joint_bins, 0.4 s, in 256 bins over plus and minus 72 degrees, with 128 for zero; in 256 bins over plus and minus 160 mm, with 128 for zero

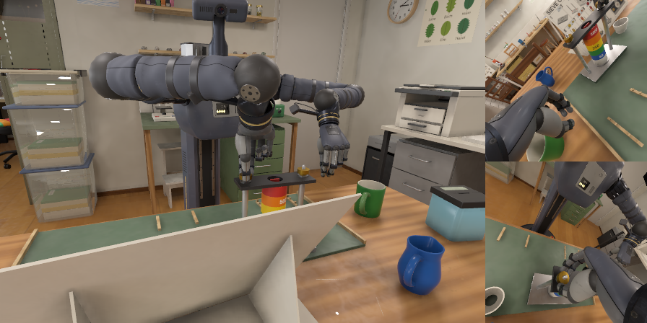R joints 98 35 -96 70 131 -102 -105, 525 -190 206, 0 -1 -100, -81 59 -1, 21, tips 15 29 124, 24 65 125, 6 64 125, -10 40 64, -21 39 58. L joints 81 55 -85 127 58 -64 47, 474 127 140, 0 0 -100, -86 52 0, 11, tips 15 -34 124, 24 -60 126, 6 -60 126, -10 -40 66, -21 -39 59. Torso joints 592. Base. Camera 977 -500 411, -79 53 -31, 55 84 2

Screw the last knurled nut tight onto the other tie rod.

135 154 122 161 123 181 199 10 128 129 128 128 126 127 128 127 128 128 128 126 128 128 127 128 128 128 128 128 128 128 29 128 128 128 128 128 128 128 128 128 128 128 128 128 128 128 128 128 128 128
